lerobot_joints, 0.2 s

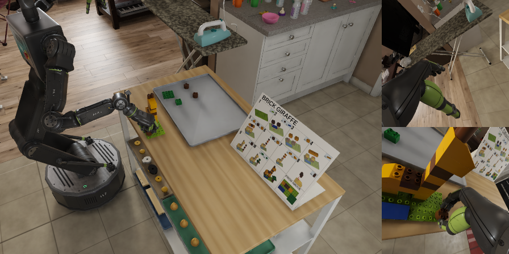R joints -41 30 50 119 37 -66 20, 232 -562 42, 0 -1 -100, 78 -63 1, 24, tips 15 28 124, 24 66 125, 7 67 125, -10 43 56, -22 41 51. L joints 74 59 -42 122 69 -102 50, 444 259 335, 0 0 -100, -100 0 0, 96, tips 15 12 123, 21 -106 124, 4 -106 125, -13 -107 122, -28 -104 102. Torso joints 442. Base. Camera -293 -1510 1070, 47 56 -69, 76 -65 0
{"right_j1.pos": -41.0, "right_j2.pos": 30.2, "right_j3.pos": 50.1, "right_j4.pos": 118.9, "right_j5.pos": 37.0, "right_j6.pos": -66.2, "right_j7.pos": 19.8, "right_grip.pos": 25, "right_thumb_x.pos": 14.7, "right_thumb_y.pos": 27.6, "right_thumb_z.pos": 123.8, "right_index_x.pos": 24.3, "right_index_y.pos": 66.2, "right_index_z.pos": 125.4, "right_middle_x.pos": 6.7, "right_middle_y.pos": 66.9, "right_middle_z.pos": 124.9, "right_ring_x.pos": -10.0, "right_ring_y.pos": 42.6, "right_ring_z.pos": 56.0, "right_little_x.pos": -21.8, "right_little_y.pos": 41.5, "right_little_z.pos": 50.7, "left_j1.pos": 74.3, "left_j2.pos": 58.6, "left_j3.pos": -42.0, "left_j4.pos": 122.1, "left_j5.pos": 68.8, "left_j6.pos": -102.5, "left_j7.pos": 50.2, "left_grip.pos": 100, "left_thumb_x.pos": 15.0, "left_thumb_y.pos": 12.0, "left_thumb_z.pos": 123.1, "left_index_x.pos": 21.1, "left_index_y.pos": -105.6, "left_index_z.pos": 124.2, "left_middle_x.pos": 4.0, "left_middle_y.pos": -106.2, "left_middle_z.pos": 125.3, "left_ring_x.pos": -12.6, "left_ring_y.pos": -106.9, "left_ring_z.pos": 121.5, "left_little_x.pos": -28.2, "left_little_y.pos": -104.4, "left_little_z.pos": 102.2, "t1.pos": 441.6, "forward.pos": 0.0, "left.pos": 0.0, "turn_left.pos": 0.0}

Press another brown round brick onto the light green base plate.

{"right_j1.pos": -41.0, "right_j2.pos": 30.2, "right_j3.pos": 50.1, "right_j4.pos": 118.9, "right_j5.pos": 37.1, "right_j6.pos": -66.3, "right_j7.pos": 19.8, "right_grip.pos": 10, "right_thumb_x.pos": 16.9, "right_thumb_y.pos": 50.6, "right_thumb_z.pos": 116.6, "right_index_x.pos": 22.0, "right_index_y.pos": 54.0, "right_index_z.pos": 122.0, "right_middle_x.pos": 6.1, "right_middle_y.pos": 55.3, "right_middle_z.pos": 120.7, "right_ring_x.pos": -10.3, "right_ring_y.pos": 42.0, "right_ring_z.pos": 56.2, "right_little_x.pos": -21.0, "right_little_y.pos": 40.6, "right_little_z.pos": 51.1, "left_j1.pos": 74.2, "left_j2.pos": 58.6, "left_j3.pos": -42.0, "left_j4.pos": 122.1, "left_j5.pos": 68.8, "left_j6.pos": -102.5, "left_j7.pos": 50.2, "left_grip.pos": 100, "left_thumb_x.pos": 15.0, "left_thumb_y.pos": 12.0, "left_thumb_z.pos": 123.1, "left_index_x.pos": 21.1, "left_index_y.pos": -105.6, "left_index_z.pos": 124.2, "left_middle_x.pos": 4.0, "left_middle_y.pos": -106.2, "left_middle_z.pos": 125.3, "left_ring_x.pos": -12.6, "left_ring_y.pos": -106.9, "left_ring_z.pos": 121.5, "left_little_x.pos": -28.2, "left_little_y.pos": -104.4, "left_little_z.pos": 102.2, "t1.pos": 441.6, "forward.pos": 0.0, "left.pos": 0.0, "turn_left.pos": 0.0}
